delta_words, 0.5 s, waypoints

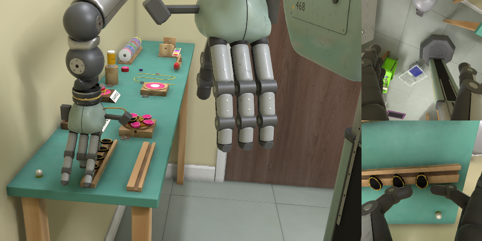R -184 459 832, -1 100 4, -8 4 -100, 27, tips 0 -24 129, 23 99 133, 0 21 131, -23 102 129. L 57 177 461, 0 100 0, -24 0 97, 126, tips 0 76 145, 23 -74 147, 0 -74 147, -23 -74 147. Base. Camera 488, 2 39 92, 100 -4 0

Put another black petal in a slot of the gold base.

R left 2 down 12 ccw 1 open 1t500501500i500504497m500501500r500500500 L right 0 B500500500
